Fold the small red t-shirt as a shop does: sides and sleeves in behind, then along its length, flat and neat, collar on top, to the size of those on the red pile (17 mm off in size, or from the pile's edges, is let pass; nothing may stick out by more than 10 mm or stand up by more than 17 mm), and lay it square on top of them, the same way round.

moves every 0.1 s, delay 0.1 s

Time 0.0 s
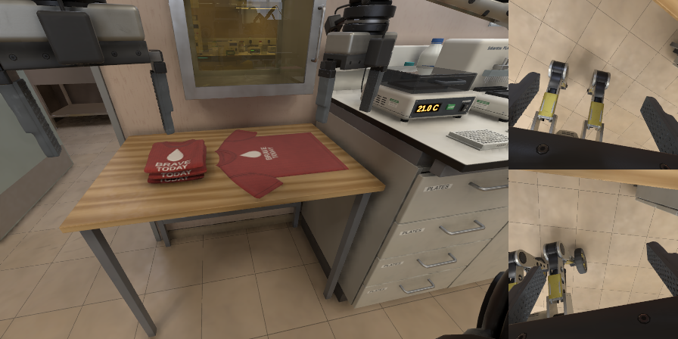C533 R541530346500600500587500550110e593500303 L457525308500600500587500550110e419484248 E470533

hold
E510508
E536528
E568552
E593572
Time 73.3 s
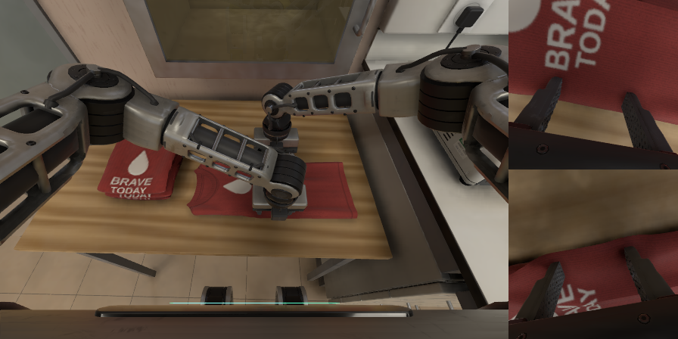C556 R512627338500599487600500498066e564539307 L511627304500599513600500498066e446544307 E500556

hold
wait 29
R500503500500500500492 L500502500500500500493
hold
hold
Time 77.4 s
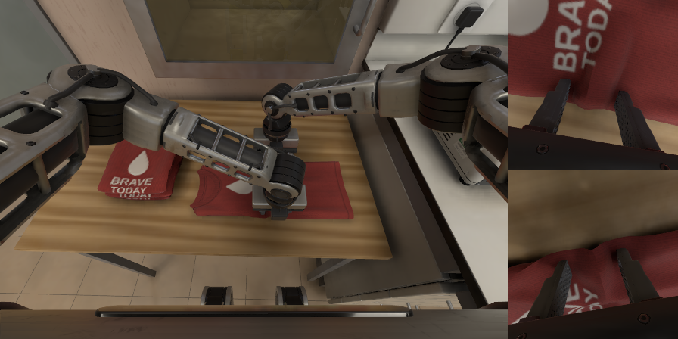C556 R512627338499599487600500498047e564539307 L512627304500599513600500498049e446544307 E500556

hold
R501503500500500499497 L499502500500500500494
R501503500500500499496
hold
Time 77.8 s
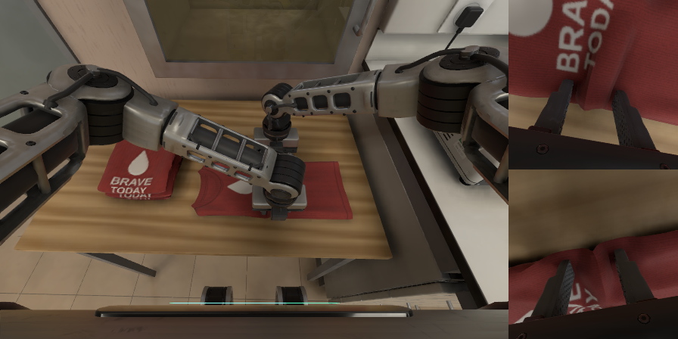C556 R512627338500599487600500498044e564539307 L512627304500599513600500498044e446544307 E500556

R501502499500500500500
R501502499500500500495 L500502500500500500495
hold
hold
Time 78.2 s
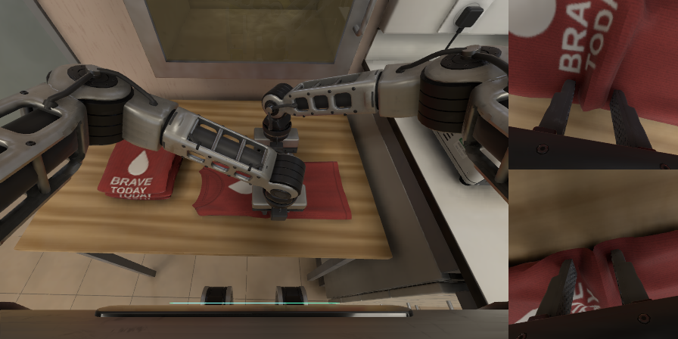C556 R512627338500599487600500498039e564539307 L512627304501599514600500498039e446544307 E500556

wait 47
R501502500500500500492 L499502500499500500492
Le502496501
hold
hold
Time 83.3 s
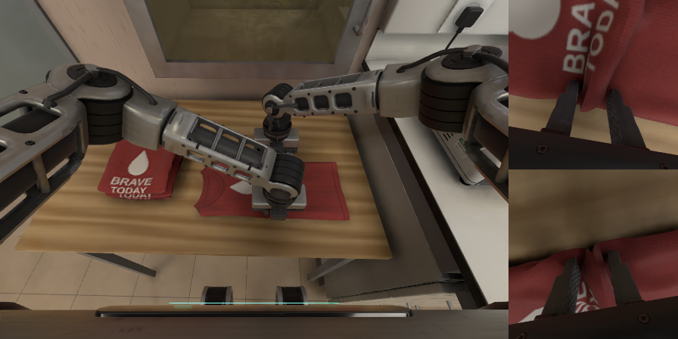C556 R512627338500599487600500498031e564539307 L512627304501599513600500497031e446543308 E500556

R500502500500500500496 L500502501500500500496
hold
hold
R501502500500500499493 L499502500500500500493
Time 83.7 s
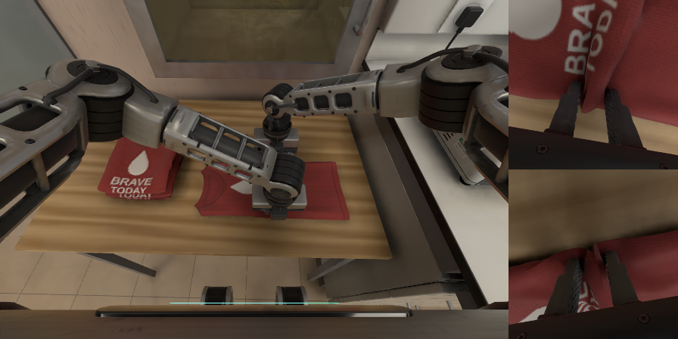C556 R512627338499599487600500498027e564539307 L512627304501599513600500497027e446543308 E500556

hold
hold
R500502500499500500495 L499502500500500501495
hold
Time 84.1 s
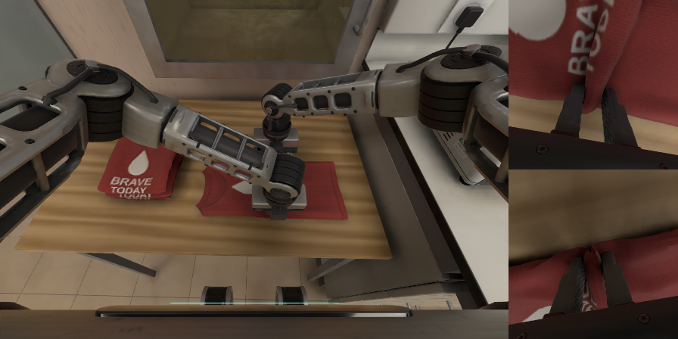C556 R512627338500599487600500498016e564539307 L512627304501599513600500497016e446543308 E500556

hold
R501502500500500500495 L500502500500500500495
hold
L499502500
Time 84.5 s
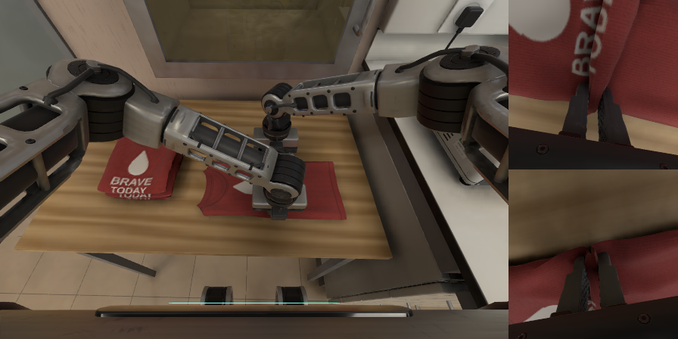C556 R512627338500599487600500498012e564539307 L512627304500599514600500497012e447543308 E500556

R500502500500500500494 L499502500499500500495
R500502500500500500494
hold
hold
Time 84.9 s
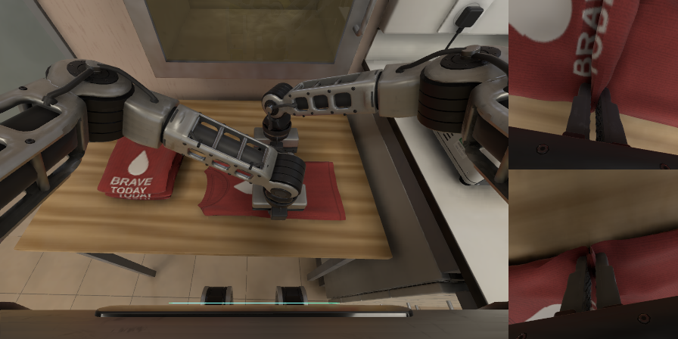C556 R512627338500599487600500498007e564539307 L512627304500599513600500497008e446543308 E500556

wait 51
R500499500 L499498500
R500495500 L499495500
R500492500 L500493500
R500491500 L500491500
R500491500 L500490500
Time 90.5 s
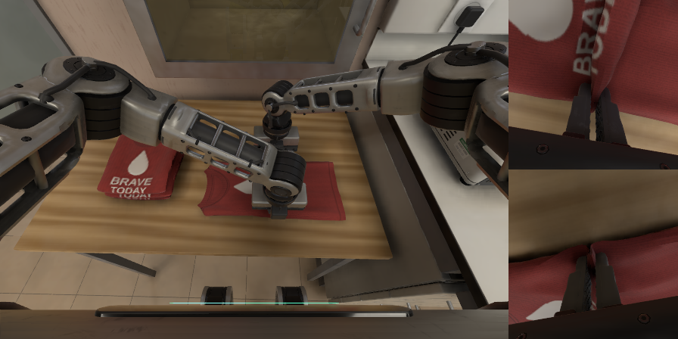C556 R512624338500599487600500498007e565537307 L511624304500599513600500497007e446541308 E500556

R500490500 L500490500
R501489500 L500489500
R500489500e501489501 L500489500
R500488500e502491501 L500488500
